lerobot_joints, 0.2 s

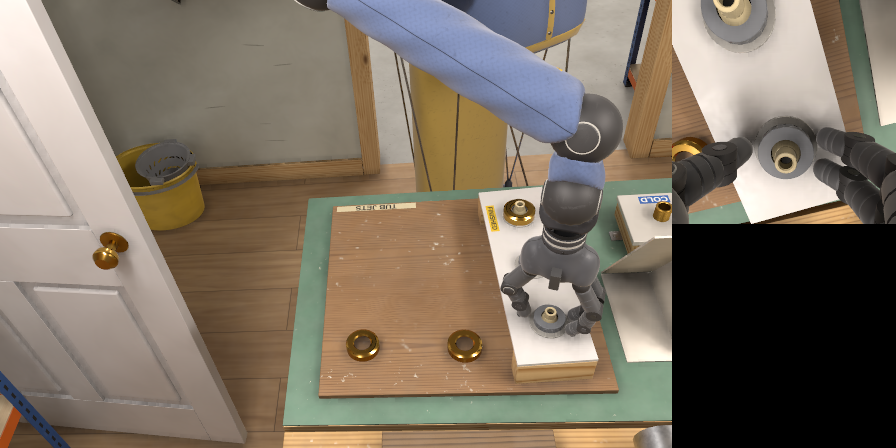R joints -59 138 44 91 -66 22 90, 833 -419 978, -1 0 -100, 71 71 -1, 55, tips 0 -40 177, 15 38 178, -15 38 178. Torso joints 677. Base. Camera 1328 -889 1880, -68 19 -71, 39 91 -13
{"j1.pos": -59.2, "j2.pos": 138.2, "j3.pos": 44.5, "j4.pos": 90.8, "j5.pos": -66.2, "j6.pos": 22.0, "j7.pos": 89.6, "grip.pos": 36, "thumb_x.pos": 0.0, "thumb_y.pos": -39.8, "thumb_z.pos": 177.2, "index_x.pos": 15.2, "index_y.pos": 37.9, "index_z.pos": 178.2, "middle_x.pos": -15.2, "middle_y.pos": 38.2, "middle_z.pos": 178.4, "t1.pos": 676.5, "forward.pos": 0.0, "left.pos": 0.0, "turn_left.pos": 0.0}

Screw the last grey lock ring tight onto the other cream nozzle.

{"j1.pos": -57.6, "j2.pos": 139.4, "j3.pos": 41.2, "j4.pos": 91.1, "j5.pos": -63.7, "j6.pos": 23.3, "j7.pos": 65.1, "grip.pos": 37, "thumb_x.pos": 0.0, "thumb_y.pos": -40.0, "thumb_z.pos": 177.2, "index_x.pos": 15.2, "index_y.pos": 38.1, "index_z.pos": 178.1, "middle_x.pos": -15.2, "middle_y.pos": 38.4, "middle_z.pos": 178.4, "t1.pos": 676.3, "forward.pos": 0.0, "left.pos": 0.0, "turn_left.pos": 0.0}
